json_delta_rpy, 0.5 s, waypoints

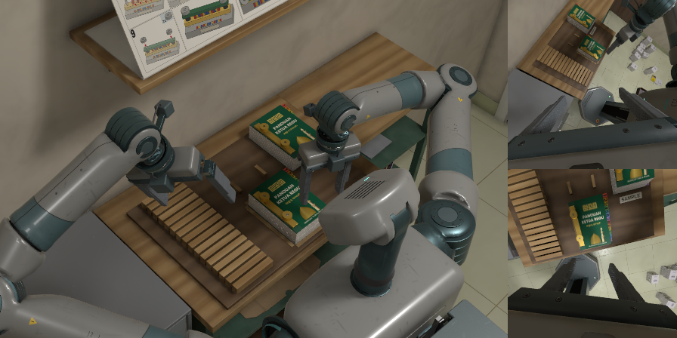R 392 -256 200, 1 0 -100, -31 -95 0, 80. L 414 85 419, -4 -45 -89, -74 -59 33, 128. Base. Camera -319 631 1512, 49 -46 -74, -65 -76 5

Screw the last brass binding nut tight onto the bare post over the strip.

{"right": {"position": {"x": -2.1, "y": -0.5, "z": 0.5}, "rotation": {"roll": -0.4, "pitch": 0.5, "yaw": 0.6}}, "left": {"position": {"x": 1.3, "y": 0.6, "z": -0.5}, "rotation": {"roll": 0.1, "pitch": 0.0, "yaw": 0.0}}, "base": {"forward": 0.0, "left": -0.1, "turn_left": 0.0}}
